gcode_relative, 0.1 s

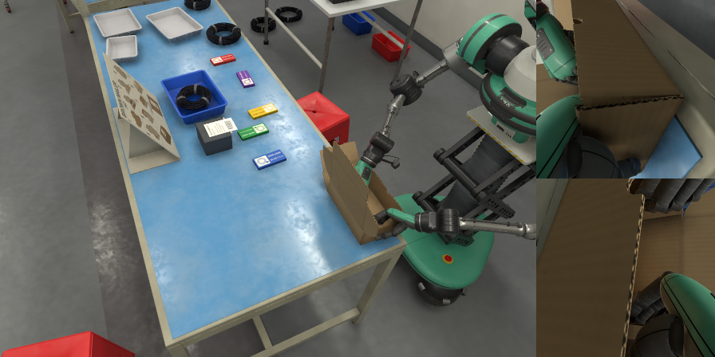R 616 -67 768, 51 -29 -81, 49 87 -1, 5, tips 13 34 125, 19 54 123, 4 55 125, -12 53 121, -27 54 109. L 607 123 778, 74 -1 -68, -1 100 -3, 4, tips 15 -35 124, 21 -53 123, 4 -55 123, -12 -56 121, -27 -57 109. Base. Camera 1192 566 1794, -26 -59 -76, -92 39 1

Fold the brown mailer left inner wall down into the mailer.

T1 G91 G1 X-0.6 Y-0.4 Z20.3 A0.2 B0.4 C0.2 S21.6
T1 M100 (thumb) 0.5 0.9 -0.5
T1 M100 (index) 0.8 1.6 0.1
T1 M100 (middle) 0.0 -1.0 0.0
T1 M100 (ring) 0.0 1.1 0.0
T2 G91 G1 X-0.3 Y-0.1 Z-0.1 A0.2 B0.1 C0.1 S0.0
